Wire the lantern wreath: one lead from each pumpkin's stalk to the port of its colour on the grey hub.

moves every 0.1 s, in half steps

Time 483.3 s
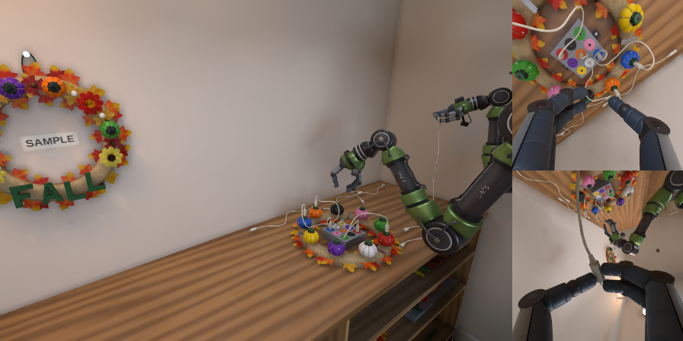C517 R689541541407532482516492402005t500490627i512512631m488513628e745604509 L579599500485595529406477524030t500524646i512477647m488477647e636612429

R453458541508500523500
R450478548
R462492538
R479498524
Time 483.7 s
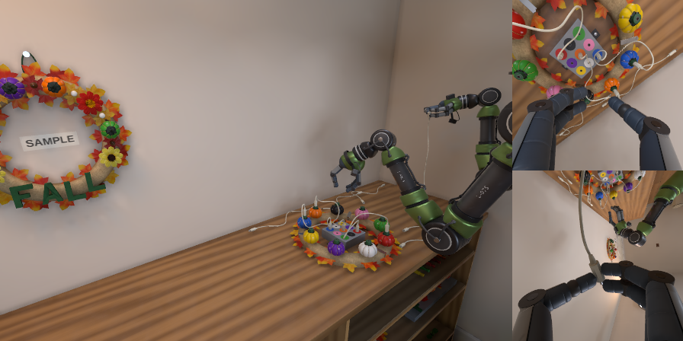C517 R681537548405526482517495402005t500490627i512512631m488513628e742602511 L579599500484594529406477524030t500524646i512477647m488477647e636612429

hold
hold
L502498496
hold
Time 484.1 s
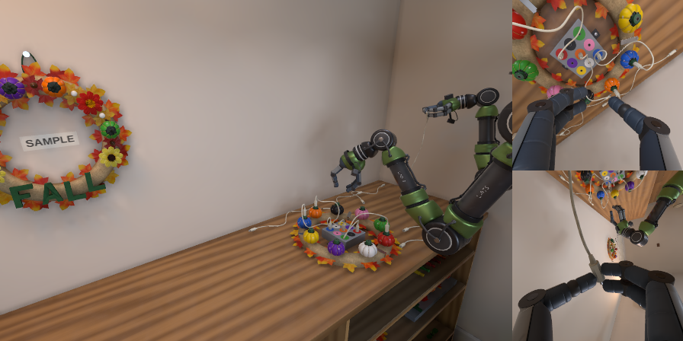C517 R681537549405526482517496402005t500490627i512512631m488513628e741602511 L579599500484594529406477524030t500524646i512477647m488477647e636612429

hold
hold
hold
L499500497
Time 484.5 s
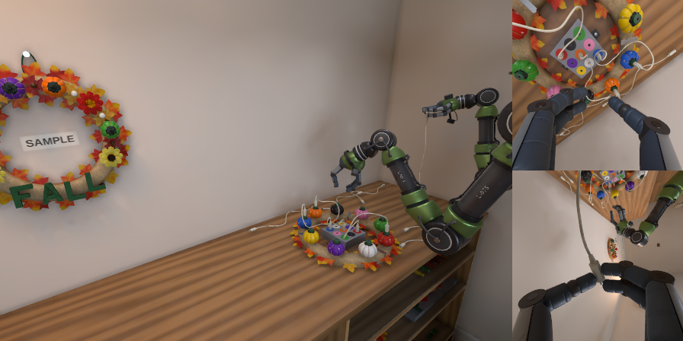C517 R681537549405526482517495402005t500490627i512512631m488513628e741602511 L579599500484594529406477524030t500524646i512477647m488477647e636612429

hold
hold
hold
hold
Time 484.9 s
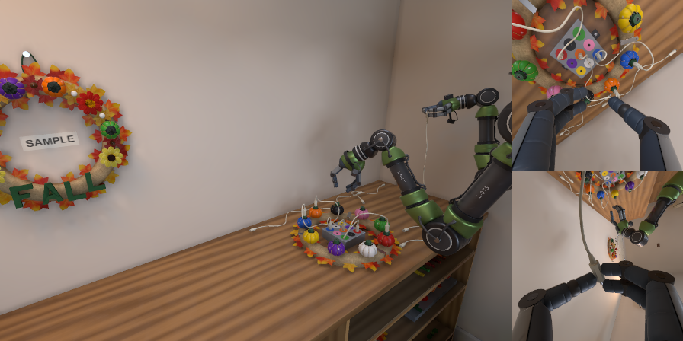C517 R681537549405526482517495402005t500490627i512512631m488513628e741602511 L579599500484594529406477524030t500524646i512477647m488477647e636612429

hold
hold
hold
hold
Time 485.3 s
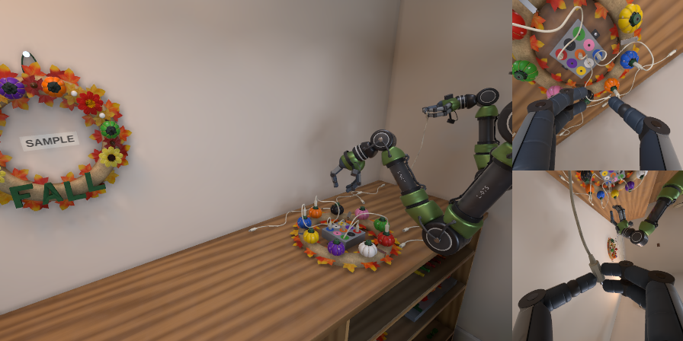C517 R681537549405526482517496402005t500490627i512512631m488513628e741602511 L579599500484594529406477524030t500524646i512477647m488477647e636612429

hold
hold
R486520496494498498500
R473544497488498493500 L503498499
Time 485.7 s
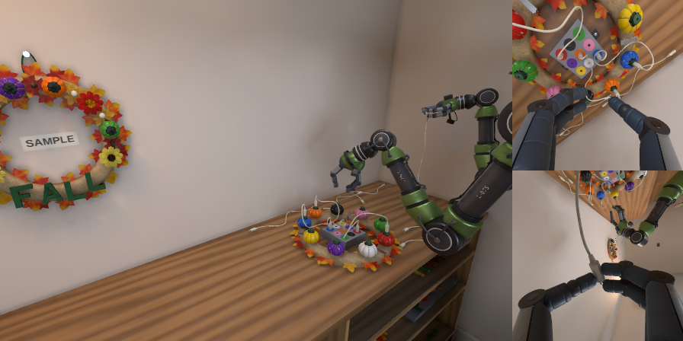C517 R680538549405526482517494402005t500490627i512512631m488513628e741602511 L579599500484594529406477524030t500524646i512477647m488477647e636612429

R458566498477498488500 L514500504501504509500
R450578496470496483500 L527504509500508520500
R445582497466496482500 L540508514499514528500
R444586499463496480500 L550512516498516536500
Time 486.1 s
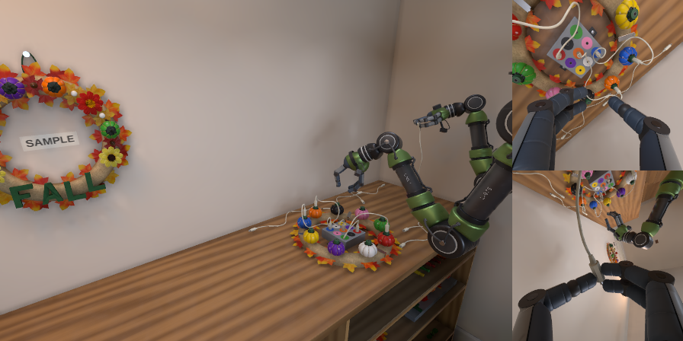C517 R672550549408530475518477404005t500490627i512512631m488513628e737605506 L583600502476593529409468528030t500524646i512477647m488477647e639614426

R442588498462496478500 L556512521498518540500
R442588498460496477500 L560514523499520543500
R442588498458496476500 L563514526499520545500
R442588498458496476500t500507497i500491495m500496499 L564514524499522545500
